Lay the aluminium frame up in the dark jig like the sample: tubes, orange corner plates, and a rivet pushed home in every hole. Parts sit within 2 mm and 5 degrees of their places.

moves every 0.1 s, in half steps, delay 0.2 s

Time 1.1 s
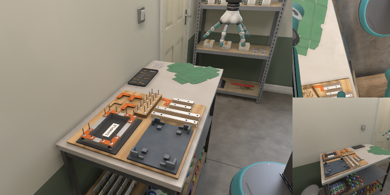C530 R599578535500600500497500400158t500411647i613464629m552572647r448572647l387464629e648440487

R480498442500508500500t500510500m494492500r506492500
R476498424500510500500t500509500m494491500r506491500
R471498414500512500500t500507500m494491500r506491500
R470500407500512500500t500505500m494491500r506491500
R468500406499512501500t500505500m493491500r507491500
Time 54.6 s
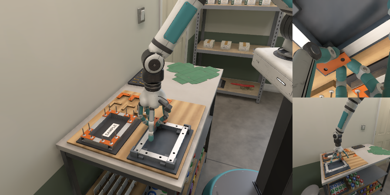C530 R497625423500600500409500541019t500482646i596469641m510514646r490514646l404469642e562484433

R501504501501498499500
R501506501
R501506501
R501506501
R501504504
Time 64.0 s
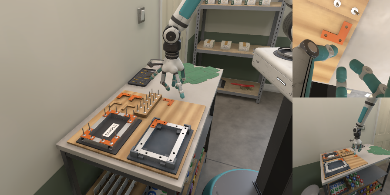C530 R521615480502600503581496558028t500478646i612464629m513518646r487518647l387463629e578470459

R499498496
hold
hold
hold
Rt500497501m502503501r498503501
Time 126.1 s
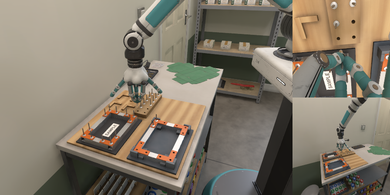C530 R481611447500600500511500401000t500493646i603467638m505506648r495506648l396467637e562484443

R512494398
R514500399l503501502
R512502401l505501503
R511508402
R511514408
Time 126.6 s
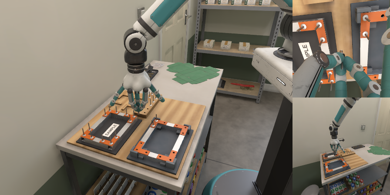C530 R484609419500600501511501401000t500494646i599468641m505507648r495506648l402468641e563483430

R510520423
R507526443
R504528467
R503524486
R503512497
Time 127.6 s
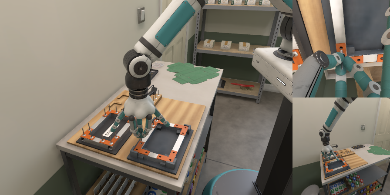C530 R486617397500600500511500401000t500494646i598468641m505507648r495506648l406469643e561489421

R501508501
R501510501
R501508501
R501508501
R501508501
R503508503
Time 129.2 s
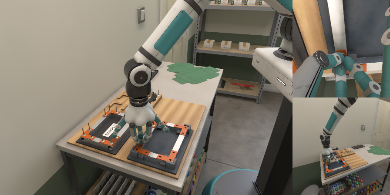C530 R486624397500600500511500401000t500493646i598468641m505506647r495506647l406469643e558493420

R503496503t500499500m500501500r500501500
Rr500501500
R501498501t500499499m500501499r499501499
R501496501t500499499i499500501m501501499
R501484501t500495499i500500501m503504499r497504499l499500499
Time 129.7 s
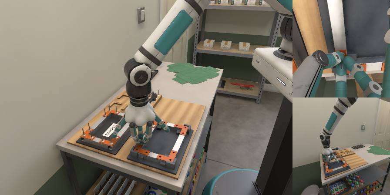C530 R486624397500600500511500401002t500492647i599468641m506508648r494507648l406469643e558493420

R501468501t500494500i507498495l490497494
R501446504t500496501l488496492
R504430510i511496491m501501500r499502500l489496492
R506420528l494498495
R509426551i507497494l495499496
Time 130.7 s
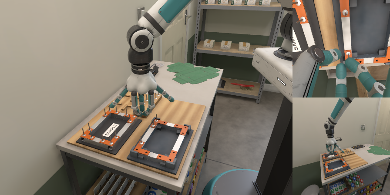C530 R488603416500600500511500401012t500486647i612463630m509511647r491512647l393465634e568477432

R516500602
R516502604l495498495
R515508603
R515518600
R516532593
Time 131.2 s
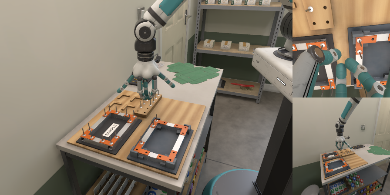C530 R492604444500600500511500401012t500486647i613463629m508511647r491512647l392465634e570475444

R514552578l498499498
R510566559
R505568532
R503562511l496499496
R503546503
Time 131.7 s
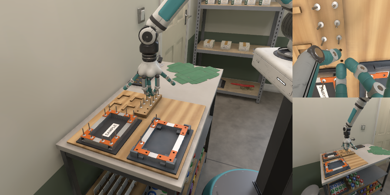C530 R495617465500600500511500401012t500486647i613463629m508511647r491512647l392465633e564482453

R503530500
R503514500l498499498
hold
hold
Rt500502500m499498500r501498500l495499496
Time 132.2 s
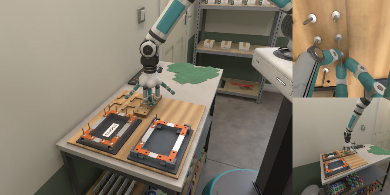C530 R495626465500600500511500401012t500486647i613463629m508511647r491512647l392465633e561486454

Rt500505500m497495500r503496500
R501496501t500505500r503496500
Rt500505500m496495500r504495500
R501498501t500505500m495494501r505495501
Rt500505500r505494501
Rt500503498i499501501m497496496r502497497l501500501
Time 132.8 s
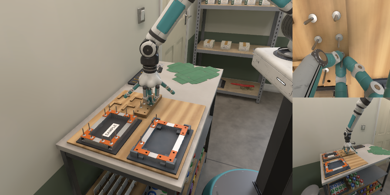C530 R495626465500600500511500401003t500492647i613463629m506507648r493508648l387464629e561486454

Rt500506495i495502504m495493492r504494493l504501503
R501498501t500508494i494502505m495493492r505494492l506502505
R501488501i494502505m495494494r504495494l506502505
R501476501t500507496i494502505r504495496l506502505
R503462500i494502505l506502505
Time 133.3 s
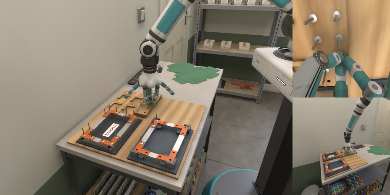C530 R495626465500600500511500401000t500493646i608465633m505506647r495506647l392465633e561485454

R506454494t500506496i494502504l506502505
R514458469i494502504l506502504
R523470442i494502504l506502504
R530484417i493502504
R535494406i493502504m496493495l505501503
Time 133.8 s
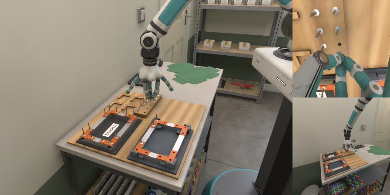C530 R497616460500600500511500401000t500494646i600468639m505506647r494507647l400468640e567478450

R536500405
R535502409i495502503l503501502
R530502423
R524504437
R518506456
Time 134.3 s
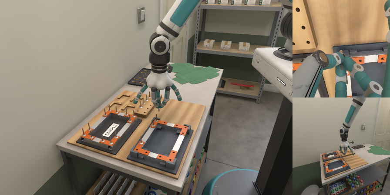C530 R505616435500600501511501401000t500494646i591470644m505506647r494507647l406469643e571474438

R512506473
R507504490
hold
hold
hold
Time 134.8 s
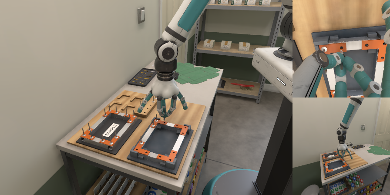C530 R509617426500600500511500401000t500494646i590471645m505506647r494507647l406469643e571474435

R501500501
R501506501
R503508503
R503510503
R503510503
R501508501
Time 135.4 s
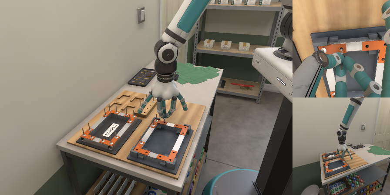C530 R509619427500600500511500401000t500494646i590471645m505506647r494507647l406469643e570475435

R501508501
R503508503
R503508503
R503508503
R501508501
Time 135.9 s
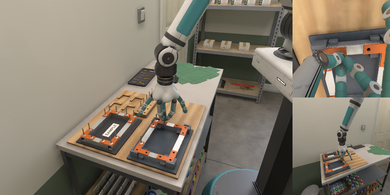C530 R509622427500600500511500401000t500494646i590471645m505506647r494507647l406469643e568477434

R501508501
R501508501
hold
hold
hold
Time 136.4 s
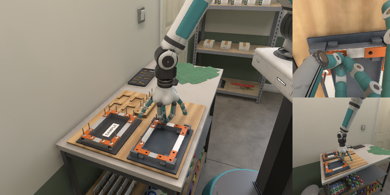C530 R509624427500600500511500401000t500493646i590471645m505506647r495506647l406469643e567478434

hold
R503498503t500505498m496495497r503495497
Rt500502499m498498499r501498499
Rt500500499m501500500r500501500
R501498501t500499500
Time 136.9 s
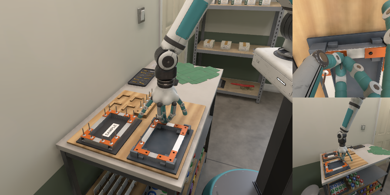C530 R509624427500600500511500401001t500493646i590471645m506507647r494507647l406469643e567478434

Rm501501500r500501500
R501496501t500499500r499501500
R501484501t500498499m501502499r498502499
R503468503t500496499m502503499r497503499
R503446503t500496500i504499498r498503500l497499498
R502432507t500497501i513496492l490497493
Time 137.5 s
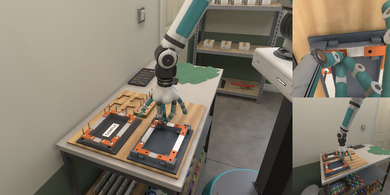C530 R509621427500600500511500401006t500490645i590471645m507508646r493509646l406469643e569476434

R494430530t500498501i516494489m500502500l486496490
R488440558i516495489l486496489
R483464581i511496492l490497492
R479488594i507498494l494498495
R479500599i505498496l496498497
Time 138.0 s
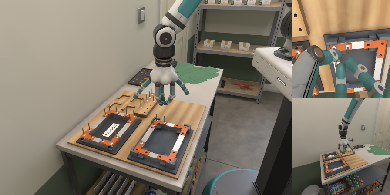C530 R506606438500600500511500401011t500486646i608465633m508511646r492511647l391465633e577469440

R481502601
R481510598
R482524594l499500499
R485544580
R488560558
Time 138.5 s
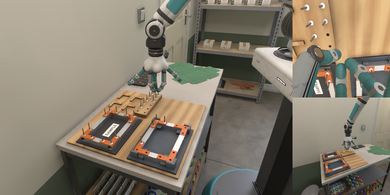C530 R500608464500600499511499401011t500486646i613463629m508511646r492511647l389464631e572474452

R495566531
R499560513
R503544503
R503528500l498499498
R501512499
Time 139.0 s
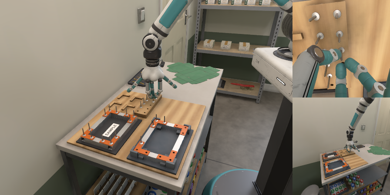C530 R499624473500600500511500401011t500486646i613463629m508511646r492511647l389464631e563484458

R503504500
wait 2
Rt500501500m499499500r501499500
Rt500505500m498497500r503496500
hold
R501498501t500505500m497496500r503496500
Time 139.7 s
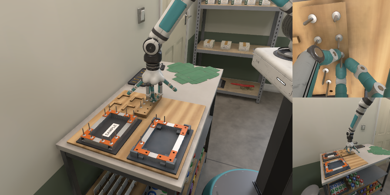C530 R499626473500600500511500401011t500487646i613463629m508511646r492511647l387463629e562485458

Rt500505500m497496500r504495501
Rt500505500m496496500r505495501
Rt500501500m496496502r504496501
Rt500503497i499501501m497497497r504496495l501500501
Rt500507495i496501504m495494494r506493492l504501504
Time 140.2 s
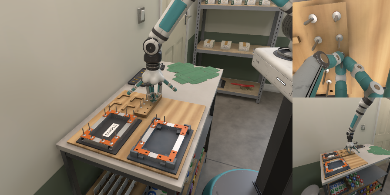C530 R499626473500600500511500401001t500493648i613463629m506507648r494507650l387463629e562485458

Rt500509494i494502505m495494492l507503507
R501496501t500508495i494502505m496495494l507503506
R501486501t500507496i494502505r505494495l507503506
R503476500i494502505m496494496l506502505
R503460497t500506497i494502505
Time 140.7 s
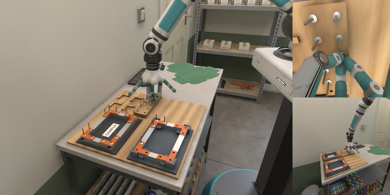C530 R499626473500600500511500401000t500494646i607465634m506507646r495506647l395466636e563485458

R504450493i494502504l502500501
R516458466
R530472437
R537486416i496501502l503501502
R542494404i495502503l504501502
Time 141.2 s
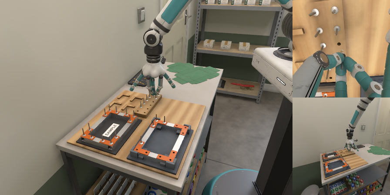C530 R501616467500600500511500401000t500494646i599468640m506507647r495506647l400468640e569477453

R543498400
R545500402i495502503l503501502
R545500404l504501502
R542500407
R537502419l502501501
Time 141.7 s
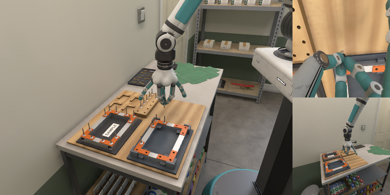C530 R512615441500600501511501401000t500494646i593470644m506507647r495506647l404469642e575471440

R531504436l502501501
R523506456
R512506473
R508504489
hold
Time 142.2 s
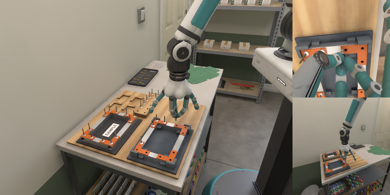C530 R520617422500600501511501401000t500494646i592471645m506507647r495506647l408470644e577470432

hold
hold
R500500503
R499506501
R499508501
R500510503
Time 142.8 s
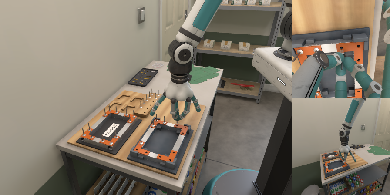C530 R520618422500600500511500401000t500494646i592471645m506507647r495506647l409470644e576471432

R500510503
R501508501
R501508501
R503508503
R503508503
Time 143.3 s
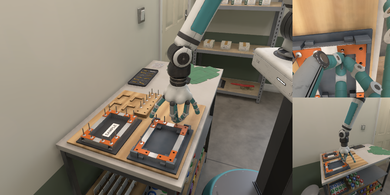C530 R520621422500600500511500401000t500494646i592471645m506507647r495506647l409470644e574472432

R503508503
R501510501m495493495l501501500
R501508501
R501506501
Rt501506497l501500500
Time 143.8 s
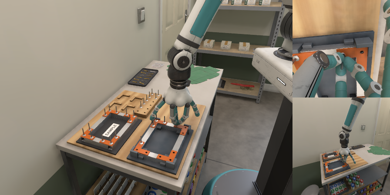C530 R520624422500600500511500401000t500494646i592471645m506507647r495506647l410471645e572474431

hold
hold
Rt501505496m495494496r504494496
Rt500502498m498497498r502497498
Rt500499500m501500500r500501500
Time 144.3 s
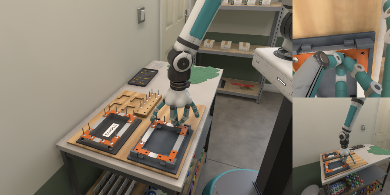C530 R520624422500600500511500401000t500494646i592471645m506507646r495506647l411471645e572474431

Rr500501500
Rm500501500r500501500
R501494501t500499500m500501500r499501500
R503482503t500498500m501502500r498502500
R503466503t500494500i504499498m503504500r497504500l495499498
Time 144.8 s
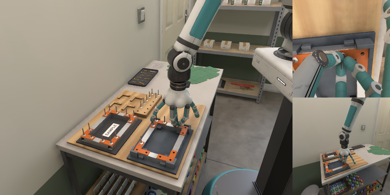C530 R520624422500600500511500401003t500492647i592471645m507508647r494508647l411471645e572474431

R501444504i512496492m502504500l488496493
R500428508i516495489m501502500r499503500l487496492
R491430536500498500500i515495489l487496492
R483444567500494500500i511496491l490496493
R475470590499492499500l492497494
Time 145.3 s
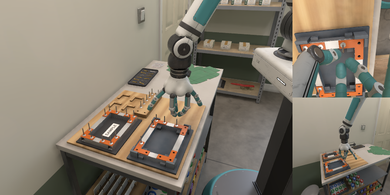C530 R519609425499600500511500401012t500486646i605466635m509511647r492511647l398467638e582467435

R471490600500492500500i504498497l493497494
R468498602501492499500
R471498602501492499500l496499497
R471500602501492501500
R472500601501490501500
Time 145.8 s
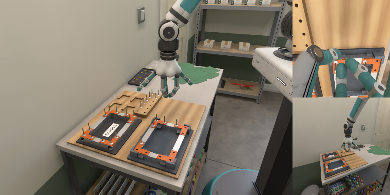C530 R511605451501600500519499402012t500486647i612463629m509511647r492512647l388463630e579468446

R472502601501490501500
R472510598501492501500
R479540577500494500500
R485568553
R493576527501498501500
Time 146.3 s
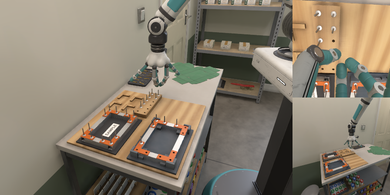C530 R503610477500600499527499404012t500486647i612463629m509511647r492512647l387463629e572475458

R500566508
R503548500
R503532500
R501516499
hold
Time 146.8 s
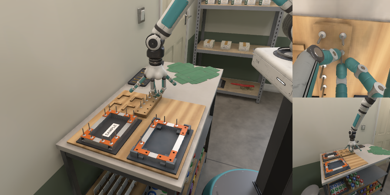C530 R502625480500600500528500404012t500486647i612463630m509511647r492512647l387463629e565483462

hold
hold
R501496501t500503500m497497500r502496500
R503496503t500505500m497496500r503495500
Rt500505500m496496500r503495499
Rt500505500m496495499r505494501
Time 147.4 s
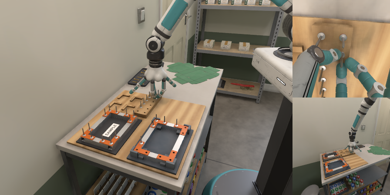C530 R502626480500600500528500404008t500488647i612463630m507510647r493510648l387463629e564484462

Rt500505500m495494502r505494501
Rt500505500
Rt500503498m497497496r503495495
Rt500506495i496502504m495493491r505493492l503501503
Rt500508494i494502505m495493491r506492492l507502506
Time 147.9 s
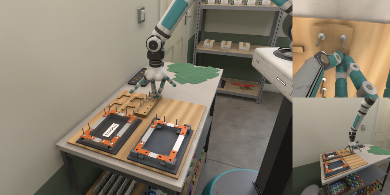C530 R502626480500600500528500404000t500492648i612463630m505506651r495506650l387463629e564484462

R503496500i494502505m496494494r505494494l507502506
R503488500t500507496i494502505m496494495l507502506
R503480500i494502505l506502505
R501466499i494502505m495494495r504493495l506502505
R503456494t500506496i494502504
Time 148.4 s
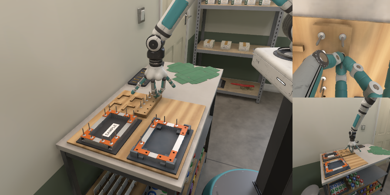C530 R502624480500600500528500404000t500493646i605466636m505506647r496506647l395466636e565483462

R511452480
R519454460
R528470436i496501502
R537486419i495502503
R539496410
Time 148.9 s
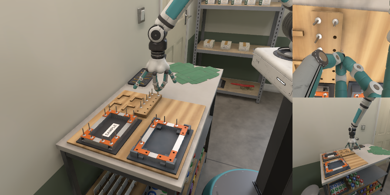C530 R506614472500600500528500404000t500493646i598468641m505506647r495506647l400467640e572475456

R539498410i495502502
R541500412
R541498412
R541498409i497501501
R541500412
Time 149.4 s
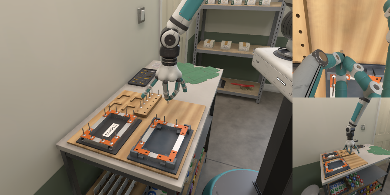C530 R516613447500600500528501404000t500493646i591471644m505506647r495506647l400467640e578469444

R541502414
R537506419
R530508432
R526510447
R518512464
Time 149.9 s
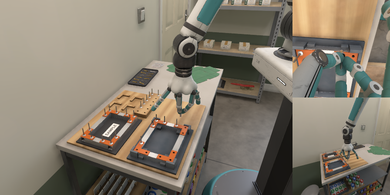C530 R526615424500600501528501404000t500493646i589471645m505506647r495506647l400467640e581467433

R511512480
R507506493
hold
hold
hold
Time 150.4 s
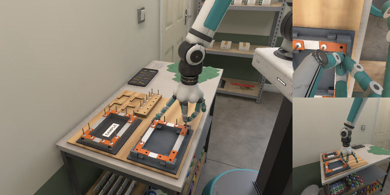C530 R528617418500600500528500404000t500493646i589471645m505506647r495506647l400467640e581468430

hold
R501500501r503493496
R500504503
R499508501
R499508501
R501508501
R503508503
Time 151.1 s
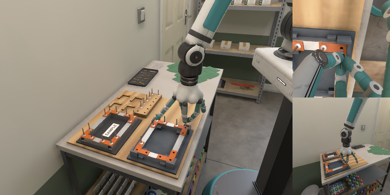C530 R528618418500600500528500404000t500493646i589471645m505506647r495506647l400467640e579469430

R503510503
R501510501
R501508501
R501508501
R503508503
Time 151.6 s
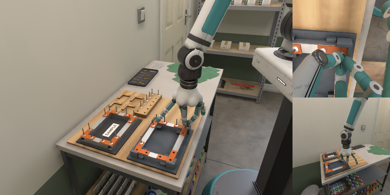C530 R528622418500600500528500404000t500493646i589471645m505506647r495505647l400467640e577470430

R503508503
R503508503
R501506501
hold
hold
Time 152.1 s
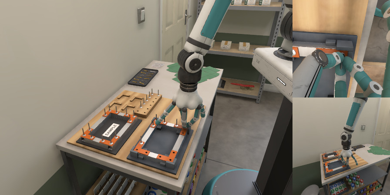C530 R528624418500600500528500404000t500493646i589471645m505506647r495505647l400467640e575472429

Rm495493495r504494496
Rt500504498m496495496r503496497
Rt500501499m499498499r501499499
R501498501t500499500m500501500r499500500
Rm500501500r499500500
